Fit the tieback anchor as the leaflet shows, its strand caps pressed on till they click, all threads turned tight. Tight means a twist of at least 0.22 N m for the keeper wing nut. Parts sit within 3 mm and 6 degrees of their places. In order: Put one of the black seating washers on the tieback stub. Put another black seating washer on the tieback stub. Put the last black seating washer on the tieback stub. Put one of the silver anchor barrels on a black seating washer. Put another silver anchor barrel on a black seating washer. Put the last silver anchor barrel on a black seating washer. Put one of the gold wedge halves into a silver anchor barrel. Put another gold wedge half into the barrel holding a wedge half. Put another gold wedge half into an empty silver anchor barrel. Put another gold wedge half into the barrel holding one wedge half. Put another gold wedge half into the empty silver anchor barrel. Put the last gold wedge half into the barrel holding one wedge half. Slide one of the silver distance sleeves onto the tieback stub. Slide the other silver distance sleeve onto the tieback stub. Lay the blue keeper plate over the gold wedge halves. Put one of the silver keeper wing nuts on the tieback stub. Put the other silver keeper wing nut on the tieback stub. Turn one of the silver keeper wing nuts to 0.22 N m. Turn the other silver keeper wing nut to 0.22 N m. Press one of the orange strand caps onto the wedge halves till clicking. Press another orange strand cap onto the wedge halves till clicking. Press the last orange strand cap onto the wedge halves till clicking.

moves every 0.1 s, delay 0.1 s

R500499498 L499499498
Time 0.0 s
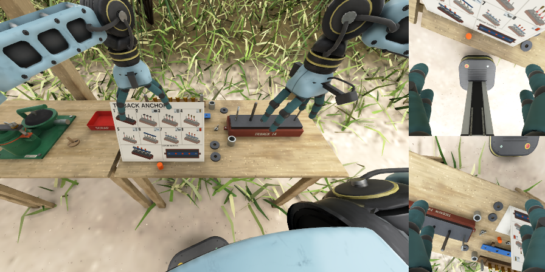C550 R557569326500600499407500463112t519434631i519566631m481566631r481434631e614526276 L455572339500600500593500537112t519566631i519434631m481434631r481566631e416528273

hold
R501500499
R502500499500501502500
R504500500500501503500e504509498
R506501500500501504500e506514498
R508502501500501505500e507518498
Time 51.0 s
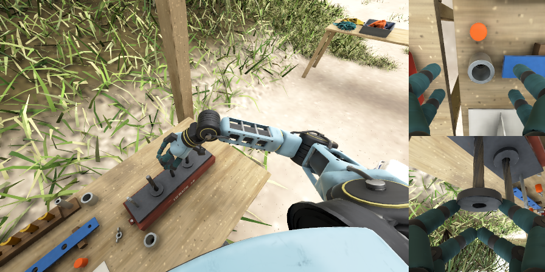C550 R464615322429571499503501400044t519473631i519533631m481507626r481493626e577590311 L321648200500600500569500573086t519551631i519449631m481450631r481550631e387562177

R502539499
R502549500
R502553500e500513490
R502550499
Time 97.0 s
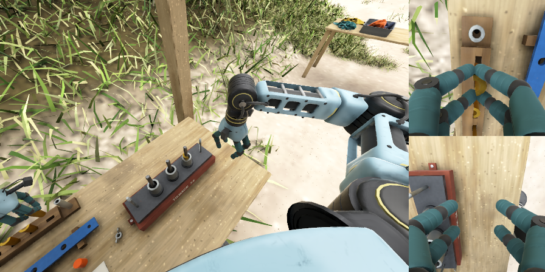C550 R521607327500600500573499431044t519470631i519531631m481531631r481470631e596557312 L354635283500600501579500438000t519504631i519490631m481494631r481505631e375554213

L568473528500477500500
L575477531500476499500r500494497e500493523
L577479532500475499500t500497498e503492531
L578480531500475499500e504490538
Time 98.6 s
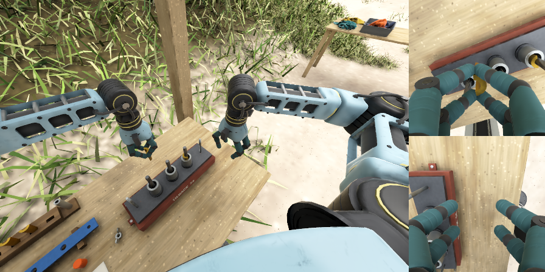C550 R521607327500600500573499431044t519470631i519531631m481531631r481470631e596557311 L455606326499600499588501547000t519504630i519490631m481495631r481505631e404543270

L574481529501476499500
L568485527501478499500
L550497520501482500500
L530509511501487500500
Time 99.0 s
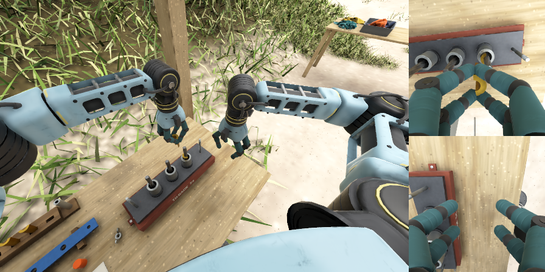C550 R521607326500600500573500431044t519470631i519531631m481531631r481470631e595557311 L478601336499600499573501568000t519504630i519490631m481495631r481505631e426542280

L512511504
hold
hold
L499500499
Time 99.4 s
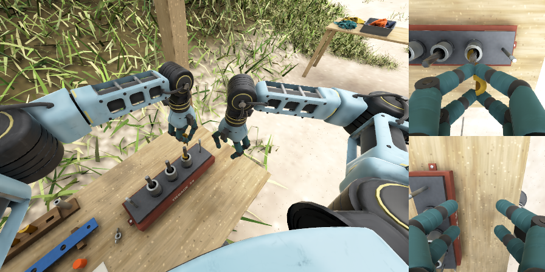C550 R521607326500600500573500431044t519470631i519531631m481531631r481470631e595557311 L481604337499600500569501573000t519504630i519490631m481495631r481505631e430544281

hold
hold
hold
hold
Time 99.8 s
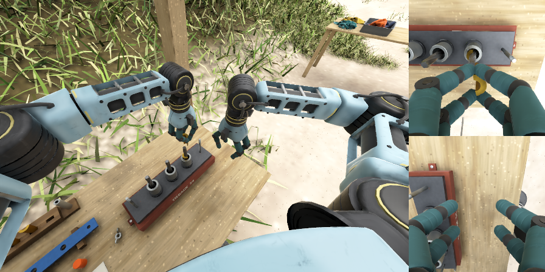C550 R521607326500600499573500431044t519470631i519531631m481531631r481470631e595557311 L481604337499600500569501573000t519504630i519490631m481495631r481505631e429544281

L497500497
hold
hold
L499499498
hold
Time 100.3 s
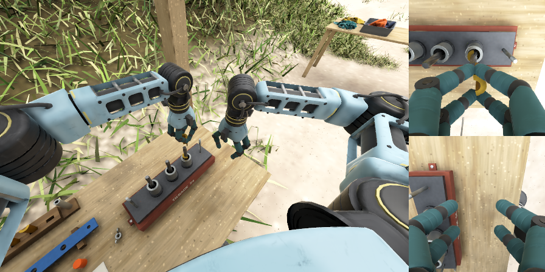C550 R521607326500600500573500431044t519470631i519531631m481531631r481470631e595557311 L481604337499600500569501573000t519504630i519490631m481495631r481505631e429544281

hold
L500514499499503500500
L500530500497506500500
L500544499497506500500
L498548498
L498546496500502500500
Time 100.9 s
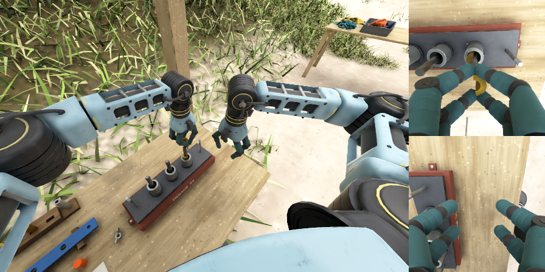C550 R521607326500600500573500431044t519470631i519531631m481531631r481470631e595557311 L481615337499600497573503569000t519504630i519490631m481495631r481505631e431551282

L497540496
L498532496
L498525497
L499515497
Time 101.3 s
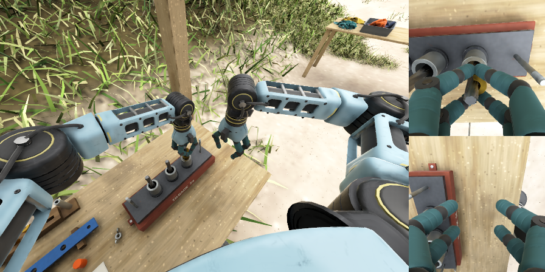C550 R521607326500600500573500431044t519470631i519531631m481531631r481470631e595557311 L480628337499600497573503568000t519504630i519490631m481495631r481505631e432557282

L499507498i500505498m500505498r500495498
Lt500498499i500504498m500504498r500496498
Lr500495498
Lt500497499i500505498m500504498
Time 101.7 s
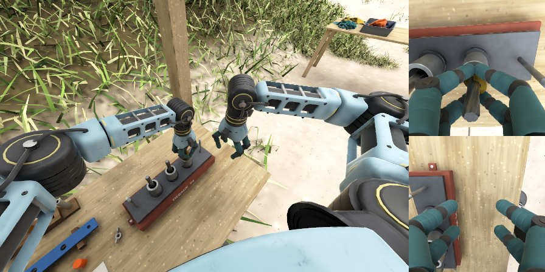C550 R521607327500600500573500431044t519470631i519531631m481531631r481470631e595557311 L480631337499600497573503568000t519504630i519490631m481495630r481506631e432557282

Li500506498m500505498r500494497
Lt499499499i500504498m500502499r500496498
L499500499t499508501i500496500m500493501r500506500
Lt499518501i500487501m500482502r500517501
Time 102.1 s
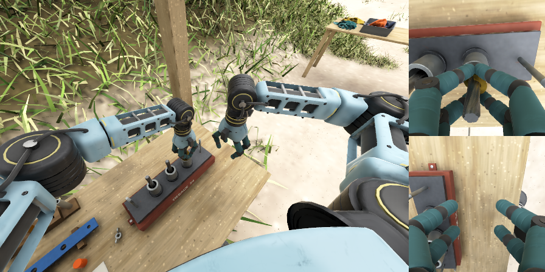C550 R521607327500600500573500431044t519470631i519531631m481531631r481470631e595557311 L480631337499600497573503568000t519505631i519491630m481495630r481506631e432558282

Lt500520501i500484501m500479502r500520501
L499489498500501500500t500515499m500479501r500516500
L499471498500504500500i500493500m500489500e497482500
L497449497500508500500t500502500m500496500r500503500
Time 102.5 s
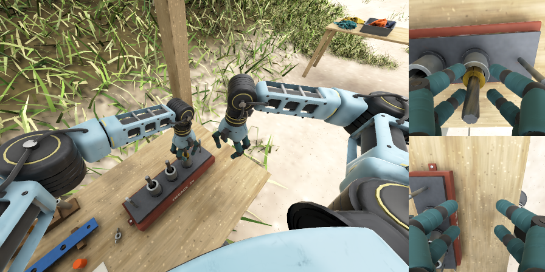C550 R521607326500600499573500431044t519470631i519531631m481531631r481470631e595557311 L480629336499600497574503567033t519525631i519476631m481475631r481524631e431555282

L493433495501514500500r500501500
L478439488500518500500m500501500
L456461478500520500500
L437487470500521500500
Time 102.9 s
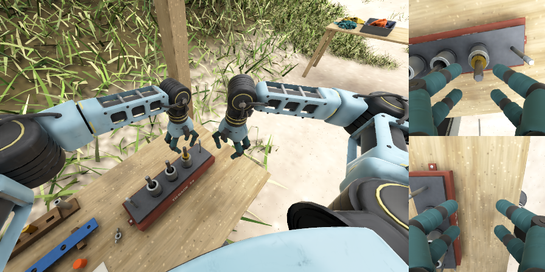C550 R521607326500600499573500431044t519470631i519531631m481531631r481470631e595557311 L476610335499600498584502555036t519526631i519474631m481473631r481526631e421545279

L427505466500521500500
L424515463499522500500
L424518463499522500500
L424520463499521500500
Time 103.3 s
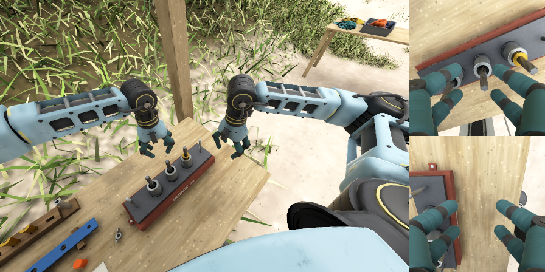C550 R521607327500600499573500431044t519470631i519531631m481531631r481470631e596557311 L453611324499600499595502532036t519526631i519474631m481474631r481526631e399545267

L424520463499521500500
L424521462499521500500e457506445
L424520463499521500500
L424520463500521500500
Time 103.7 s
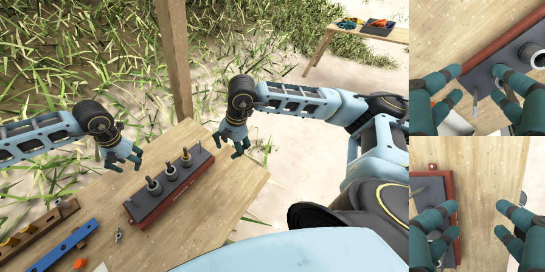C550 R521607327500600499573500431044t519470631i519531631m481531631r481470631e596557311 L427618312499600500600501508036t519526631i519474631m481474631r481526631e383547248

L424520463500521500500
L424520463500522500500
L425520463500522500500
L425520463499521501500
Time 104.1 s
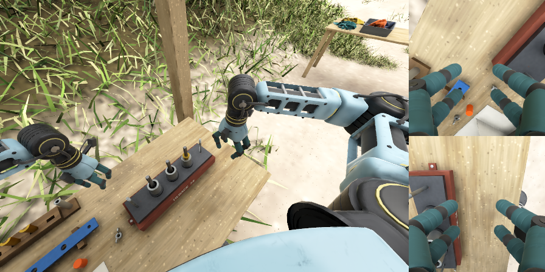C550 R521607327500600499573500431044t519470631i519531631m481531631r481470631e596557311 L402625300500600500598500483036t519526631i519474631m481474631r481526631e376551228

L425520464499521501500
L425520464500521501500
L425520464500521500500
L425519464500521500500
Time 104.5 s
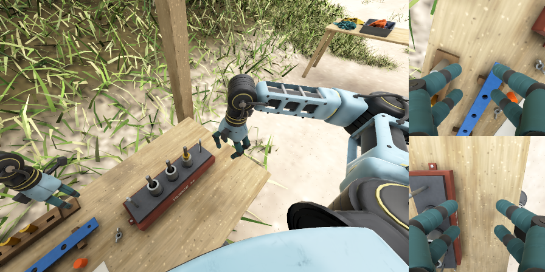C550 R521607327500600500573500431044t519470631i519531631m481531631r481470631e596557311 L376632288500600500591500459036t519526631i519474631m481474631r481526631e374554214

L426519464500521500500e500503485
L430518466500520501500e500501493
L436516469500518501500
L451512477500514501500
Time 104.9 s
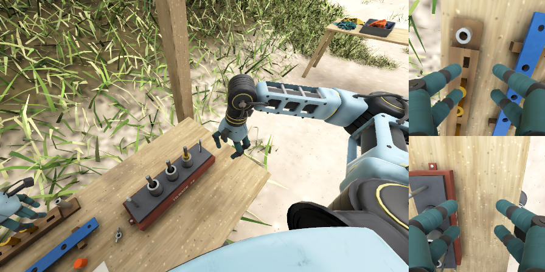C550 R521607327500600500573500431044t519470631i519531631m481531631r481470631e596557311 L351638277501600500579499438036t519526631i519474631m481474631r481526631e375555210

L471506486
L489502494500504501500
L498499499
hold
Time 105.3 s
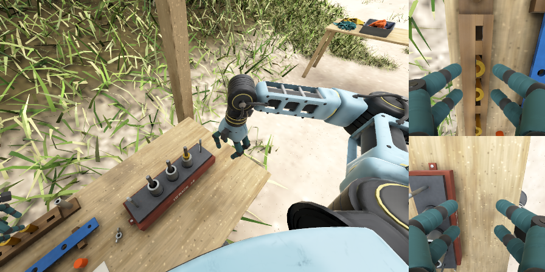C550 R521607327500600500573499431044t519470631i519531631m481531631r481470631e596557311 L341641272501600500572499431036t519526631i519474631m481474631r481526631e375555210

L501499500500500501500
hold
hold
L502508501t500494500i500506500m500505500r500494500
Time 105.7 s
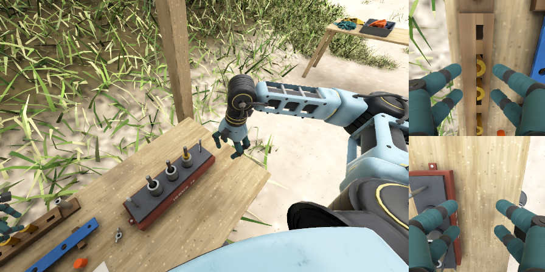C550 R521607327500600500573499431044t519470631i519531631m481531631r481470631e596557311 L341641272500600500572500431036t519526631i519474631m481474631r481526631e375555210

L503517501
L503524501t500494500m500505500r500494500
L502525499t500494500i500506500m500505500r500494500
L502521499t500494500i500506500m500505500r500494500
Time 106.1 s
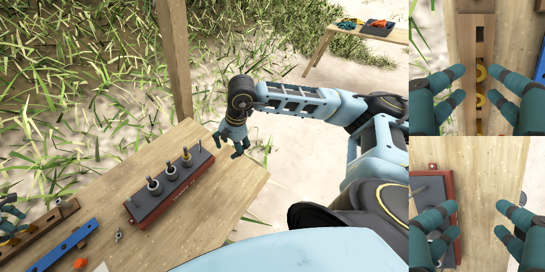C550 R521607327500600500573500431044t519470631i519531631m481531631r481470631e596557311 L342647272500600500572500431024t519520631i519480631m481479631r481520631e375557213

L501515499t500494500i500506500m500505500r500494500
L501509499t500494500i500506500m500505500r500494500
Lt500494500i500506500m500505500r500494500
Lt500494500i500506500m500505500r500494500
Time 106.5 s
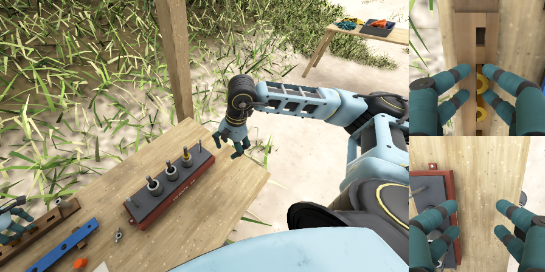C550 R521607327500600500573500431044t519470631i519531631m481531631r481470631e596557311 L342652272500600500572500431009t519512631i519487631m481484631r481513631e375558215

Lt500494500i500506500m500505500r500494500
Lt500495500i500506500m500505500r500494500
Li500505500m500505500r500495500
Li500501500m500505500
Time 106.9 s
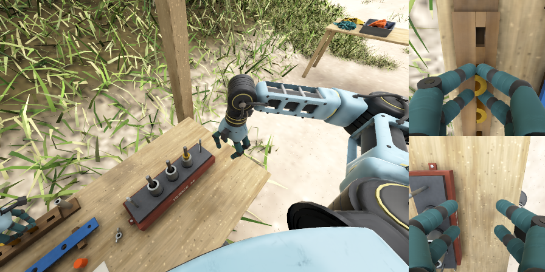C550 R521607327500600500573499431044t519470631i519531631m481531631r481470631e596557311 L342652272500600500572500431000t519506632i519492632m481490631r481507632e375558215

Li500501499m500505500
Lt500495498i500508497m500505498r500494497
Lt500493497i500510496m500506497r500492496
Li500510496m500507496r500491496
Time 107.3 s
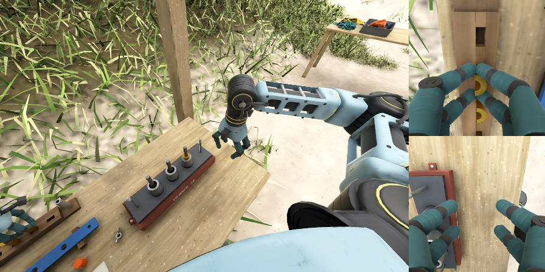C550 R521607327500600500573499431044t519470631i519531631m481531631r481470631e596557311 L342652272500600500572500431000t519505632i519492632m481492632r481506632e375558215

hold
L501497500m500506497
L501493500
L501481500
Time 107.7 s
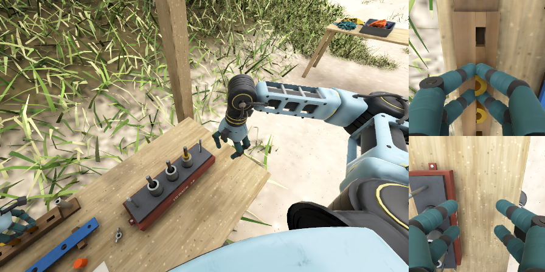C550 R521607327500600500573499431044t519470631i519531631m481531631r481470631e596557311 L342652272500600500572500431000t519505632i519493632m481492631r481505631e375558215

L504469500
L516465505500496500500
L531468510500491500500
L548472518500484500500
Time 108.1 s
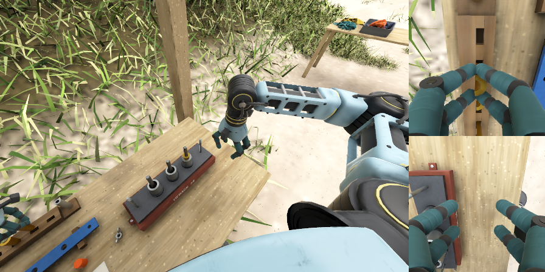C550 R521607327500600500573499431044t519470631i519531631m481531631r481470631e596557311 L344643273500600500574500433000t519505632i519493632m481492631r481505631e375556210

L560474524500480500500
L567475526500477500500
Re499500501 L570476526500475500500e499493513
L572476526500475499500
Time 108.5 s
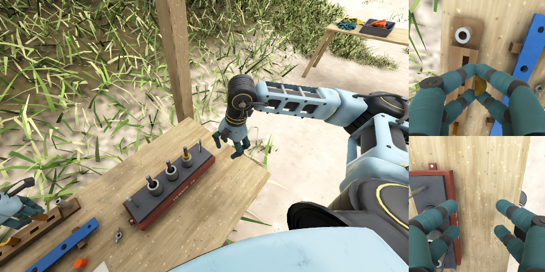C550 R521607327500600500573499431044t519470631i519531631m481531631r481470631e596557311 L364634281499600500587501451000t519505632i519493632m481492631r481505631e375554210

L572476527500474499500
L571476527500475499500
L571476527500475499500
L571476526500475499500
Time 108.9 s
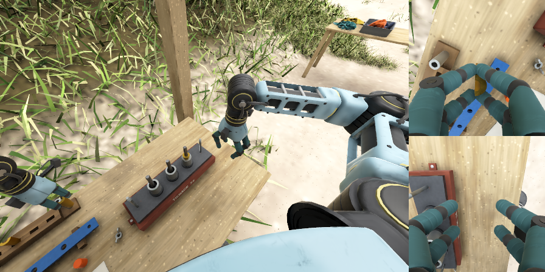C550 R521607327500600500573499431044t519470631i519531631m481531631r481470631e596557311 L387626291499600500598501479000t519505632i519493632m481492631r481505631e375551219

L571476526500475499500e508488547
L571476526500475499500
L571476526500474499500
L571476526500474499500
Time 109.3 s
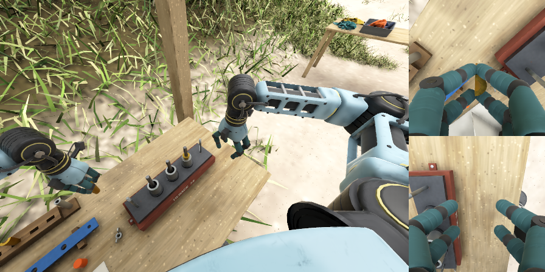C550 R521607327500600500573499431044t519470631i519531631m481531631r481470631e596557311 L411618300499600500600501508000t519505632i519493632m481492631r481505631e378547235

L571476526500475499500
L570476527501475500500e532486555
L570476526501475500500e537485553
L570476526501475499500e542485550
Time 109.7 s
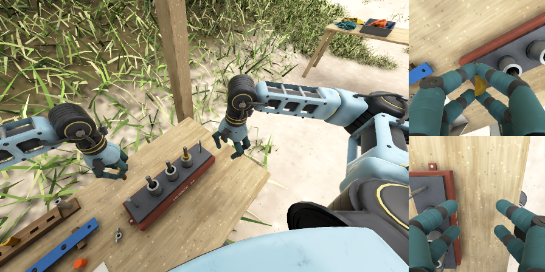C550 R521607327500600500573499431044t519470631i519531631m481531631r481470631e596557311 L435610309499600500593501537000t519505632i519493632m481492631r481505631e388543254

L570476526501475499500
L566479524500476499500
L560483522501478499500
L543496515501482499500
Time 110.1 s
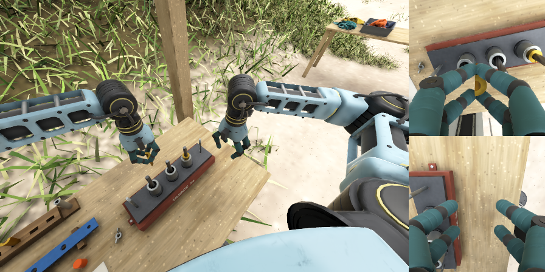C550 R521607327500600500573500431044t519470631i519531631m481531631r481470631e596557311 L458603318499600499578501562000t519505632i519493632m481492631r481505631e403539269

L525507509501487499500
L510510503
hold
hold
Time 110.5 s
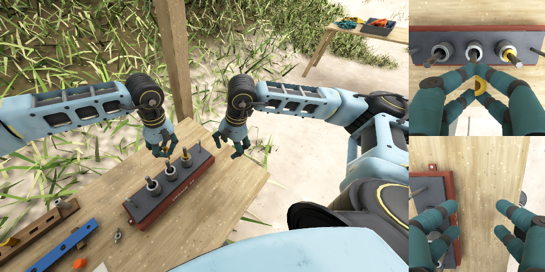C550 R521607326500600500573500431044t519470631i519531631m481531631r481470631e595557311 L467604322500600499569501573000t519505632i519493632m481492631r481505631e409540273

hold
hold
hold
L499513499501500501500
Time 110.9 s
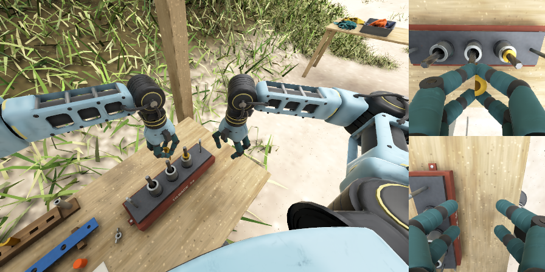C550 R521607327500600500573500431044t519470631i519531631m481531631r481470631e596557311 L467604322500600500569500573000t519505632i519493632m481492631r481505631e409540273

L499528499501500502500
L499540498501500502500
L498545497
L498544496501500501500
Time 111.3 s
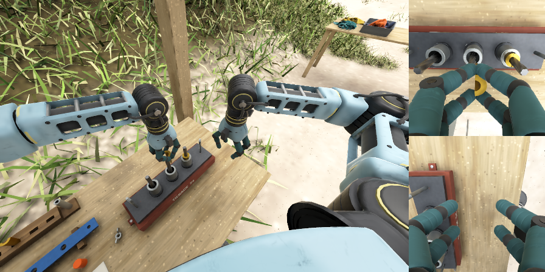C550 R521607327500600500573500431044t519470631i519531631m481531631r481470631e596557311 L467614322498600500569501573000t519505632i519493632m481492631r481505631e410545274

L498540496
L498534497501500500500
L498529497
L499525497
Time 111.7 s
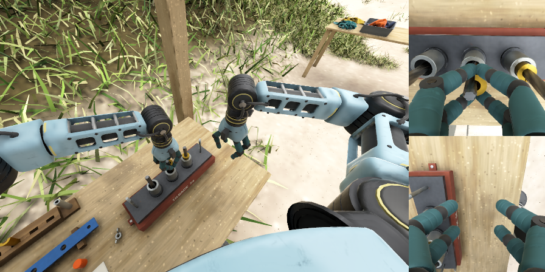C550 R521607327500600500573500431044t519470631i519531631m481531631r481470631e596557311 L466627321497600501569501573000t519505632i519493632m481492631r481505631e410551275

L499521498
L499514498
hold
hold
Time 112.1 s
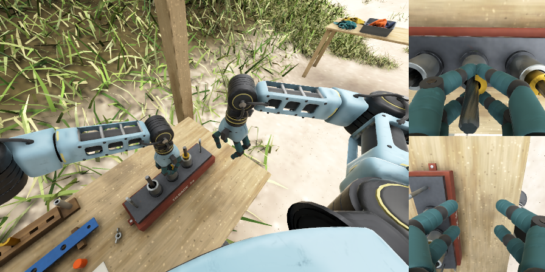C550 R521607327500600500573500431044t519470631i519531631m481531631r481470631e596557311 L466634321498600501568501573000t519505632i519493632m481492631r481504631e411554275

hold
hold
hold
Lt500496498i500507497m500505498r500496498
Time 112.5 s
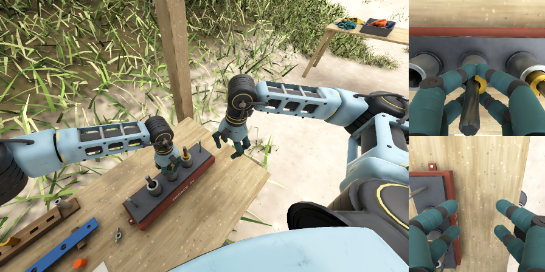C550 R521607327500600500573500431044t519470631i519531631m481531631r481470631e596557311 L466634321498600501569501573000t519505632i519493632m481492631r481504631e411554275

L500501498t500506500i500497499m500496500r500506500
Lt500517499i500485499m500486500r500518500
L500497498t500519499i500481499m500482500r500521500
L500482499500498500500t500518499m500482500r500521500
